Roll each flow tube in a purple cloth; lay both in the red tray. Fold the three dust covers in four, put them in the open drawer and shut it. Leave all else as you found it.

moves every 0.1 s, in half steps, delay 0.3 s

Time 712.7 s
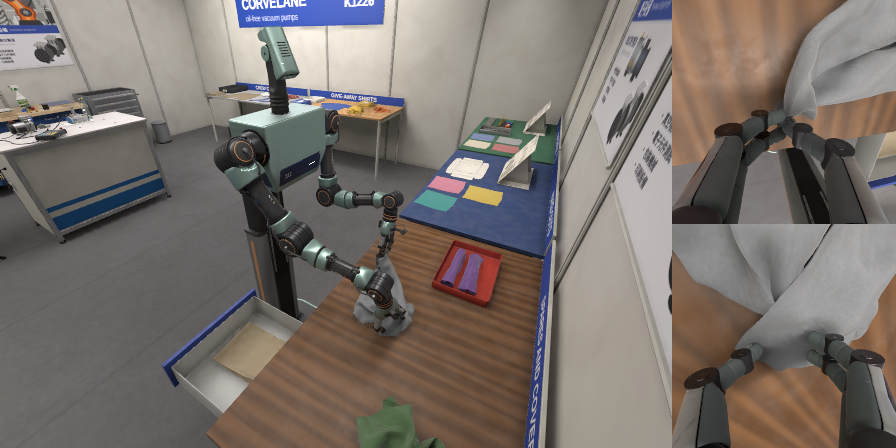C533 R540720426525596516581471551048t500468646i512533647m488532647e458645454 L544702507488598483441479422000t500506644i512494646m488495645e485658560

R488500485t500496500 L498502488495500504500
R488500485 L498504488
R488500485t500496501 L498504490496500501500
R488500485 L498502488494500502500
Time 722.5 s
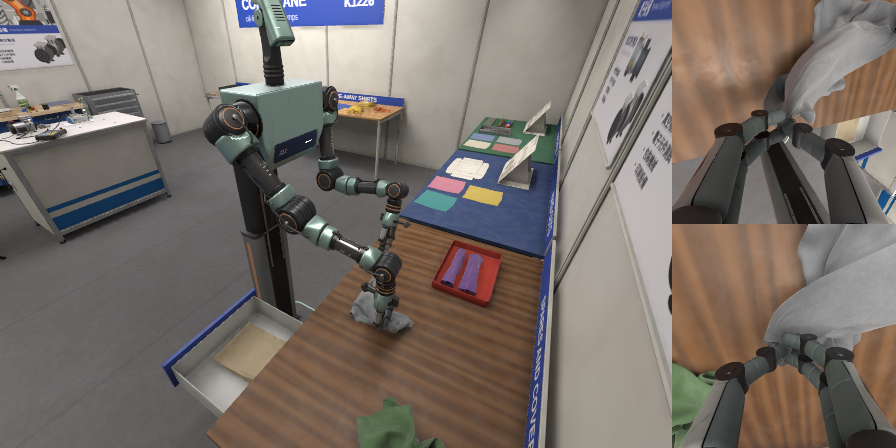C533 R528701411500600500556500583000t500494645i512507646m488505647e461618447 L539684491480593470444463426000t500506644i512494646m488495645e485635553

hold
hold
hold
hold
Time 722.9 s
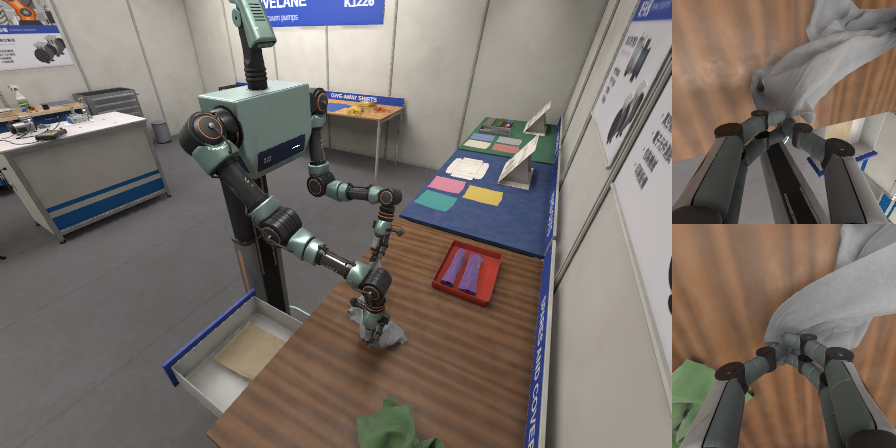C533 R521702400501600502556498583000t500494645i512507646m488505647e454618436 L532684479480594471443465425000t500506644i512494646m488495645e479635543

hold
hold
hold
hold
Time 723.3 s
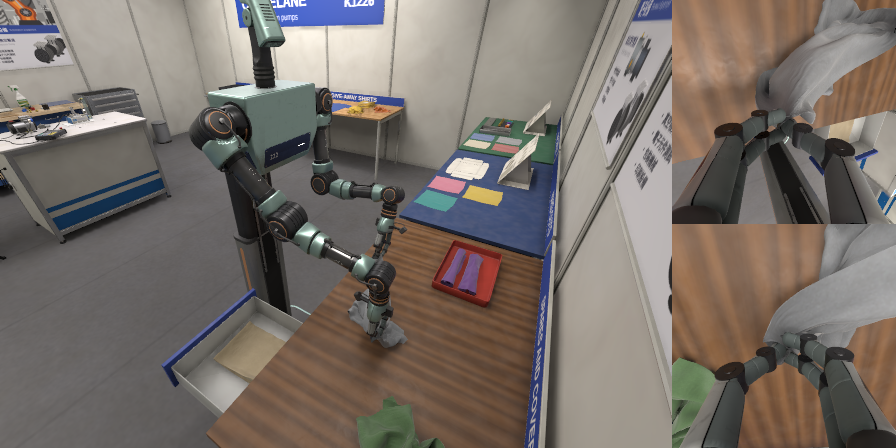C533 R523701403500600501556499583000t500494645i512507646m488505647e455618438 L534684483480593470444464426000t500506644i512494646m488495645e480636544

hold
hold
R496498500
hold
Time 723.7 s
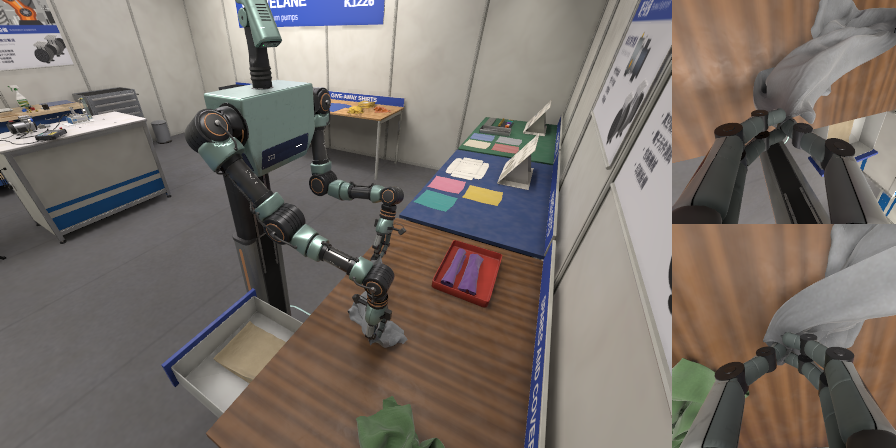C533 R522701402501600501556499583000t500494645i512507646m488505647e455618437 L534684481480593470444464426000t500506644i512494646m488495645e479635543

R497496497 L497496499
R507484502499500498500 L503488501497500499500
R517468504499500496500 L508478505497498499500
R519462505498498494500 L512474508497498499500
